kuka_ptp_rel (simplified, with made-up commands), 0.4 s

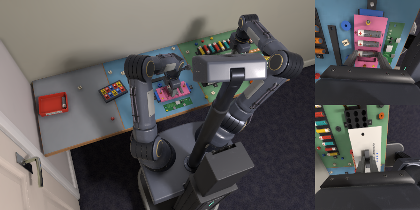R joints 45 3 31 97 -21 77 -100, 373 -382 197, 0 0 -100, -100 0 0, 13. L joints -34 43 7 101 -25 53 -31, 382 -49 42, 0 0 -100, -100 0 0, 62. Torso joints 429. Base. Camera -326 335 1202, 47 -21 -86, -35 -94 4

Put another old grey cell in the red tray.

R: PTP_REL {A1 -0.04, A2 0.12, A3 0.02, A4 -0.10, A5 -0.07, A6 0.05, A7 0.07}
R: GRIP(0.4)
L: PTP_REL {A1 1.30, A2 -8.81, A3 -1.27, A4 -0.46, A5 3.58, A6 7.66, A7 3.79}
L: GRIP(49.9)
